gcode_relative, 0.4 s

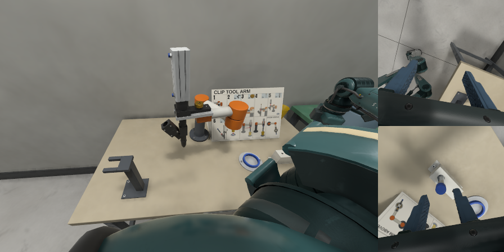R 127 -691 190, 0 0 -100, -50 87 0, 42. L 349 380 295, 0 -1 -100, 94 -33 1, 78. Base. Head -34 41. Camera 99 -47 567, 63 -42 -65, -56 -83 0

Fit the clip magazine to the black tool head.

T1 G91 G1 X5.6 Y0.9 Z-45.8
